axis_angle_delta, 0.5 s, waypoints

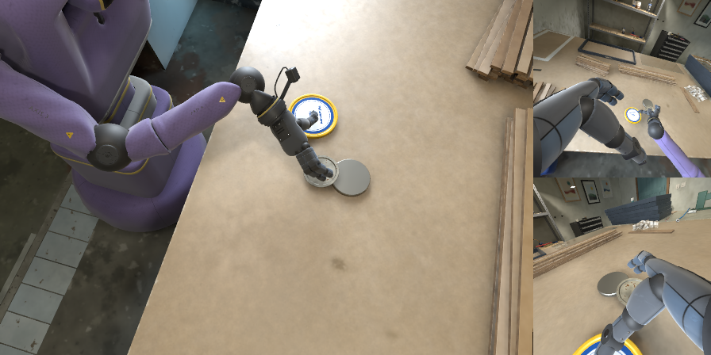R 720 -130 45, 72 29 -63, 37 -93 1, 83, tips 17 -31 91, 26 113 92, 7 113 92. L 467 127 390, 8 -78 -63, -93 -28 24, 83, tips 17 11 104, 26 -92 107, 7 -92 107. Camera 710 -523 776, -11 37 -92, 96 27 0

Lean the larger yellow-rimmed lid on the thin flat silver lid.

right position: -2.7 6.8 -0.3; rotation: -0.07 -0.14 0.99 18.4; thumb: 0.0 0.0 -0.1; index: 0.0 0.0 -0.1; middle: 0.0 0.0 0.0
left position: 0.0 0.0 0.0; rotation: 0.86 -0.45 0.25 0.1
